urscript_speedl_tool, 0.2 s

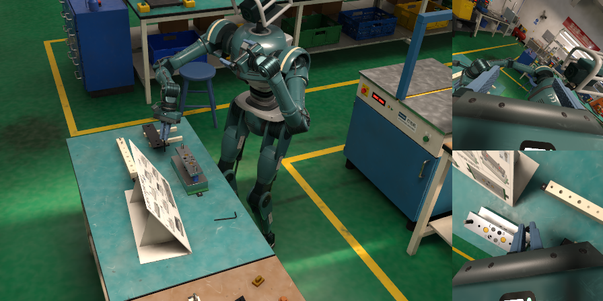R -228 1186 1724, -15 93 -34, -90 1 43, 10. L 59 759 1685, -56 11 82, 72 -41 55, 110. Base. Camera 1367, 2 59 81, 100 -4 0

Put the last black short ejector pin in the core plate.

speedl(in_tool([-0.001, -0.228, -0.029, 0.20, -0.01, -0.37]), a=5) # right
rq_move(254) # right
speedl(in_tool([0.000, 0.000, 0.000, 0.00, 0.00, 0.00]), a=5) # left
rq_move(0) # left
set_base([0.000, 0.000, 0.00])
